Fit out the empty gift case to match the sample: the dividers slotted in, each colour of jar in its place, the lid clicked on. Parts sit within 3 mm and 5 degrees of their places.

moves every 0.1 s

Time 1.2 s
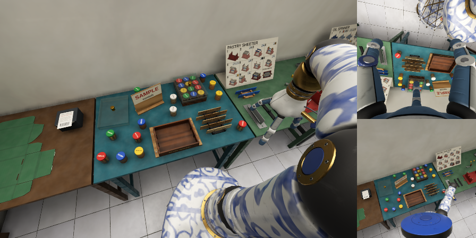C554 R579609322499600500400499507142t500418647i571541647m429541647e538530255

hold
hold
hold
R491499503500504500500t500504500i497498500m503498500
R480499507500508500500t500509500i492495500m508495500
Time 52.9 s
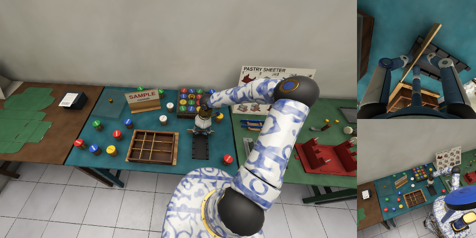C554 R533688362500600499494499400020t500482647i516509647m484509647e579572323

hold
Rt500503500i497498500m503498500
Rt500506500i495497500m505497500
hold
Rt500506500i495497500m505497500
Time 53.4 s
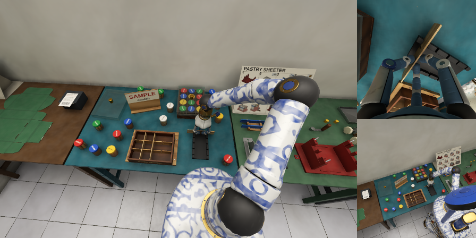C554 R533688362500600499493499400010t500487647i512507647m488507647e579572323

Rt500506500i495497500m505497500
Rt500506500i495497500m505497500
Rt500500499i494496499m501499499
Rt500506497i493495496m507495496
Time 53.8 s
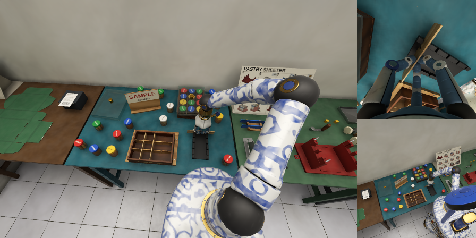C554 R533688362500600499493499400004t500489648i507505648m491506647e579572323

Rt500516491i483489488m517489488
Rt500524485i475484478m526484479
R500498500t500526483i473483475m528483476
R500490500
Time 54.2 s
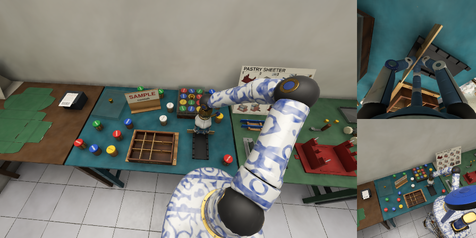C554 R533688362500600499493499400000t500491646i505504646m494504646e579572322

R499480500
R494474497500505500500
R488473495500510500500
R483480493500514500500e490486494
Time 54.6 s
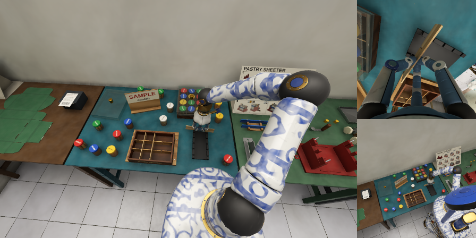C554 R530677361501600500484500401000t500492646i505504646m495504645e577565318

R480488491499517500500
R478493491499518500500
R478495491500518500500
R478496491500518501500
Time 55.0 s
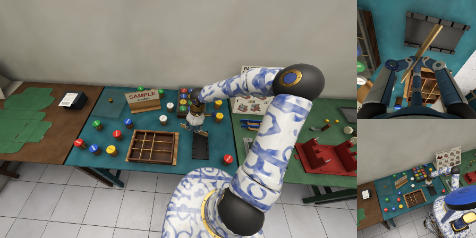C554 R520674357501600499457500409000t500492646i505504646m495504645e570560318

R478497491499518501500
R478498491499518500500
R478498490500518500500
R478498490500518501500
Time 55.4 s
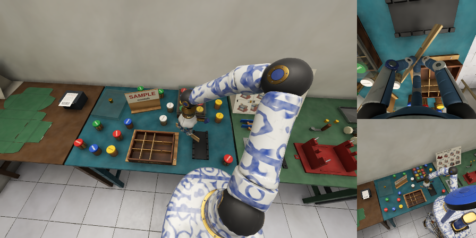C554 R511673352500600499434500425000t500492646i505504646m495504645e562557319

R478499490500518501500
R478500491500518500500
R477500491499518500500
R478500491499518501500
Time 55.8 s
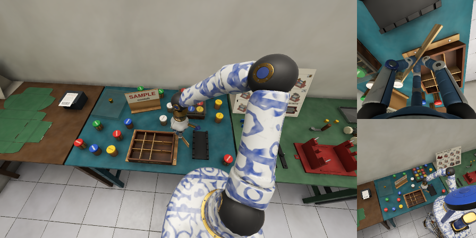C554 R501673348500600498416499445000t500492646i505504646m495504645e553555319

R478500491500518501500
R478501490500518500500
R478501490500518500500
R479502490500518500500e482500501
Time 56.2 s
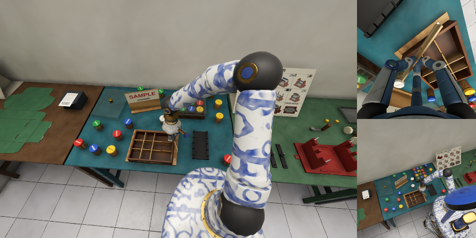C554 R492673344500600499404499470000t500492646i505504646m495504645e544554319

R478502490500518500500
R479503491500517501500
R481503492500516501500
R484503493500513500500
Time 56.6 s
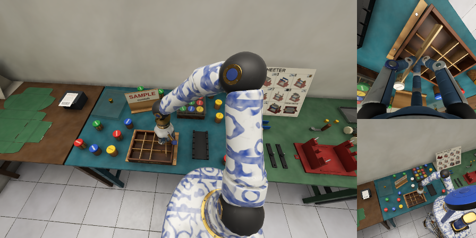C554 R483675340499600499400499495000t500492646i505504646m495504645e536554319

R486504494500511500500
R488505495500508500500
R490506496500505500500
R494504497500503500500
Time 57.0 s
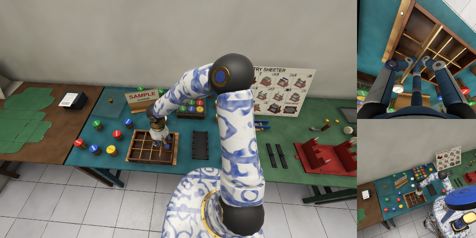C554 R478677338500600499400500506000t500492646i505504646m495504645e531555319

hold
hold
hold
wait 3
R501501500503500499500
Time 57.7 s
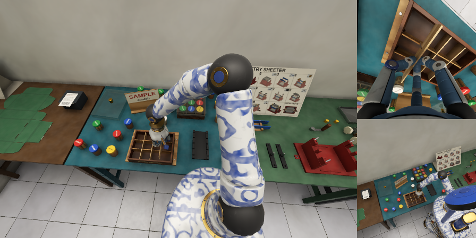C554 R478677338500600499400500507000t500492646i505504646m495504645e530555319

R500502500505500499500
R499504500504500499500
R500506500
R500505498
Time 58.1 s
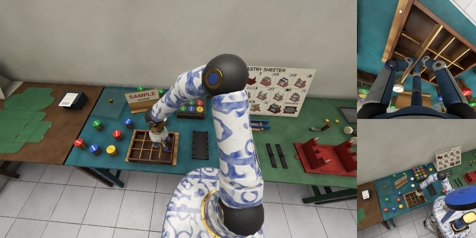C554 R478679338501600505400501507000t500492646i505504646m495504645e526554318

R500503496
hold
R500502499499500500500
R500503501497500500500
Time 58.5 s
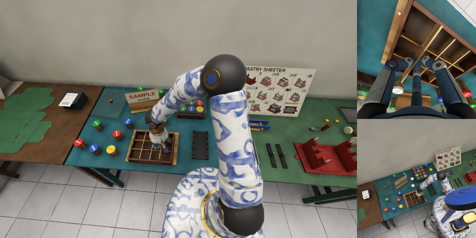C554 R478680337501600504400501507000t500492646i505504646m495504645e526555318

R500505502496500500500
R500506502497500501500
R501508502498500501500
R501512501
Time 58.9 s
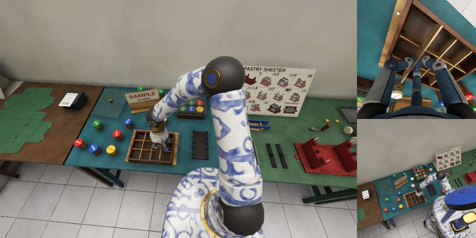C554 R478683338500600499400500507000t500492646i505504646m495504645e527558321

R500515501
R500514500
R501511500
R500506500
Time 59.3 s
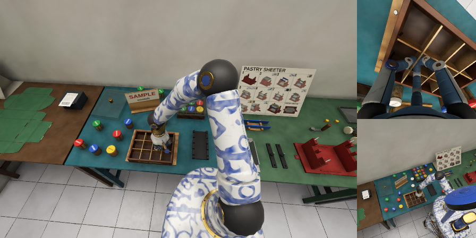C554 R478689338500600499400500507000t500492646i505504646m495504645e525561324

hold
Rt500524484
hold
Rt500519489i479487483m521487484
Rt500507497i492495496m508495496
R499501500t500499500i501500500m499500500
Rt500499500i501500500m499500500
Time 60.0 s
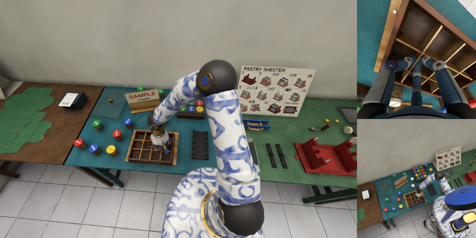C554 R478689338500600499400500507002t500490647i506505647m494505646e524561324

Rt500499499i501501499m498501499
Rt500499499i501501499
Rt500495499i506503499m494503500
Rt500492499i510505500m490505501
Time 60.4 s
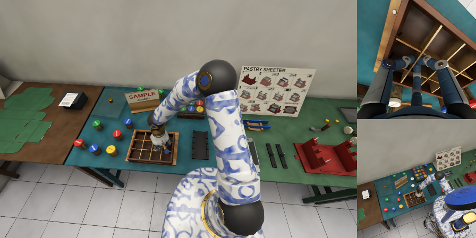C554 R478689338500600499400500507005t500486646i507506645m493505644e524562324

Rt500493500i512505501m488506502
Rt500497500i512505502m487506503
Ri512505503m486505503
R499500501t500501500i513504504m485505504
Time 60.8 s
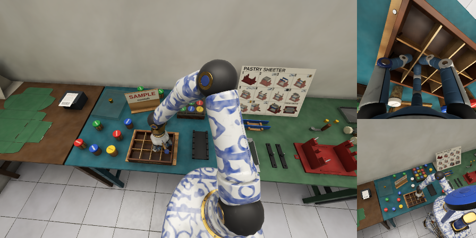C554 R478689338500600499400500507014t500481646i511508643m490508643e524561324

R499498501i513504505m484505505
R499495500i513504505m484504506
R499491500m485504506
R499486500i510502504m487503505
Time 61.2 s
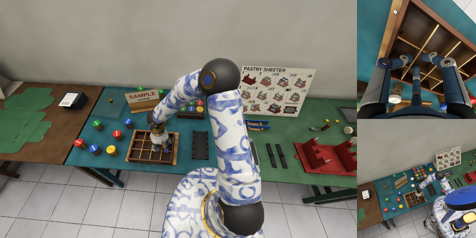C554 R478686338500600499400500507026t500482646i519511647m480511647e526560323

R500484501i507501502m491502503
R501489500i498499500m500499500
Ri492497498m508497498
Ri491497498m510497497
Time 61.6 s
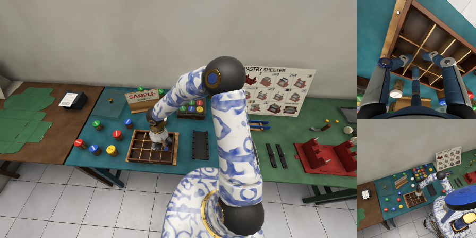C554 R478682338500600499400500507027t500482646i520510648m478511648e527558321

Rm508498498
R499498500t500496500i501501499m501501499
R492491502499502500500t500491500i507505499m494504499
R483483505498504501500t500486501i512507500m488507500
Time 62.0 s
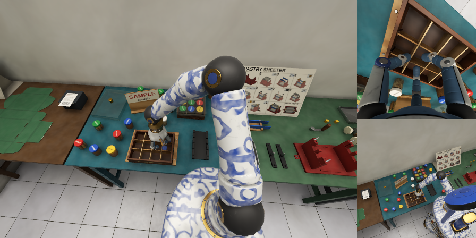C554 R475679339500600498400500509031t500476646i520511646m480512647e527557321

R469482508497508503500t500483500i515509500m485509500
R459485511495511504500t500483500i515509500m485509500
R452489512495512505500e486519513
R450492513495513505500t500494500
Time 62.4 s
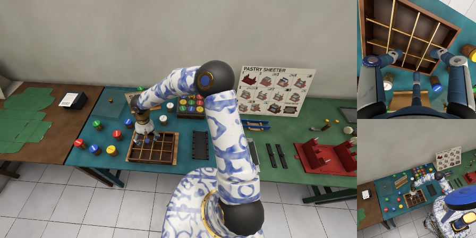C554 R457673343493599492403496525067t500458647i536521647m464521647e523562324

R449494513495513506500
R449496513496513506500
R449497513496513506500
R449499513497513507500
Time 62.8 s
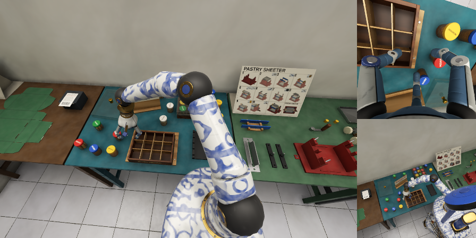C554 R434671348484598487410491544070t500457647i537522647m463522647e512573328

R451501512497513507500
R455502511498512506500
R462504510499510505500
R469505508499507505500
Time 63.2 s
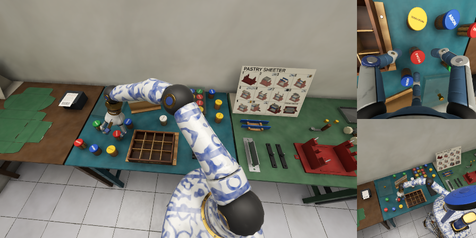C554 R415672353475596486420487558070t500457647i537522647m463522647e501584327

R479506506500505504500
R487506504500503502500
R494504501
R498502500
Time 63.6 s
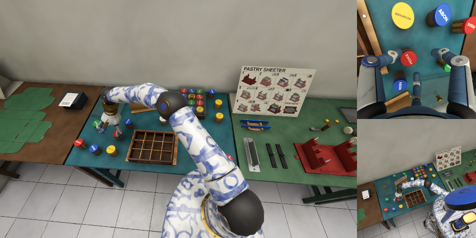C554 R410674354472595486422486561070t500457647i537522647m463522647e496590327

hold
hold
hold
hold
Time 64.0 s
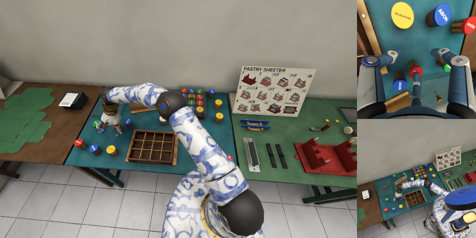C554 R410674354472595487422485561070t500457647i537522647m463522647e496590327

R498498507500501500500
R496498514
R496501513500501500500
R498503509
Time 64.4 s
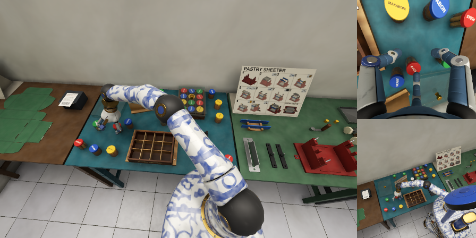C554 R408674359471595487423485562070t500457647i537522647m463522647e494594327

R499502505
hold
R500500500
hold
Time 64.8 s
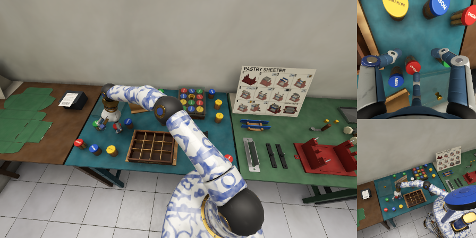C554 R408675359471595487423485562070t500457647i537522647m463522647e493595327

hold
hold
R499498504500505500500
R498496508500509500500
R497497511500512500500
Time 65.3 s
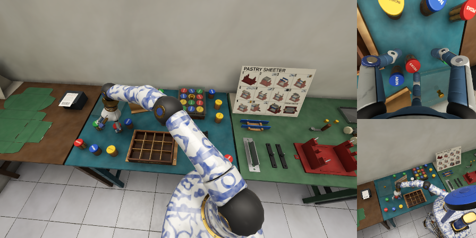C554 R408674361471595489427485567070t500457647i537522647m463522647e493595326

R497499513501513500500
R497500512501512500500
R498501510500510500500
R498502508500508500500
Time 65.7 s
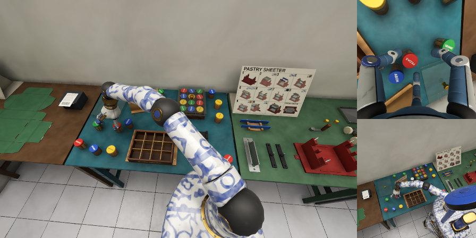C554 R406674367469595495440485579070t500457647i537522647m463522647e491597325

R499502505500505500500
R500501502
R500500501500501501500
hold
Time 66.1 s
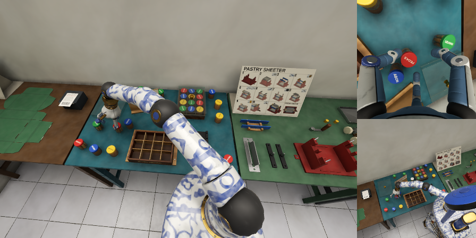C554 R406675368469595496444485582070t500457647i537522647m463522647e491598325

hold
hold
R499506500501500499500
R498512500
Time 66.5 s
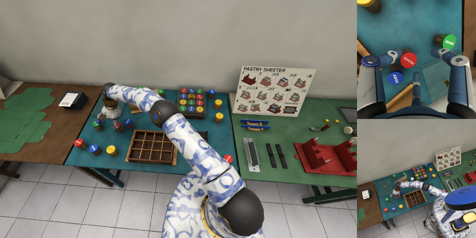C554 R405676368469595497444485582070t500457647i537522647m463522647e490598325

R499514500
R500514500
R500511500
R500508500
